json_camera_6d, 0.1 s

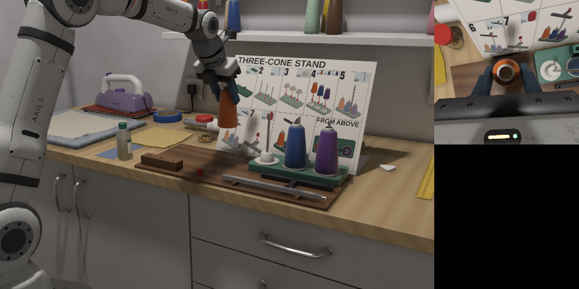R 28 -126 1160, 30 71 64, 80 18 -57, 45. Camera 421, -1 -95 -31
{"arm": {"position": [0.028, -0.126, 1.160], "rotation": [0.516, -0.684, 0.515, 0.802, 0.175, -0.571], "gripper": 0.045}}

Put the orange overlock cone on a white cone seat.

{"arm": {"position": [0.059, -0.154, 1.124], "rotation": [0.558, -0.674, 0.484, 0.764, 0.190, -0.616], "gripper": 0.035}}
